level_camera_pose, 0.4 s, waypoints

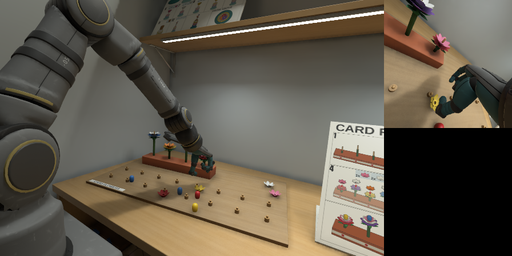R 44 257 624, 1 100 -1, 81 0 58, 25, tips 13 14 91, 13 65 91, 5 36 61. Base. Camera 314, 1 16 99, 100 -5 0
R511564406501600499581500558025t500500500i500500500m500500500 B500500500

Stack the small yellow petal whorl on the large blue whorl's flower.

R510567401500600500582500557023t500501500i500499500m500500501
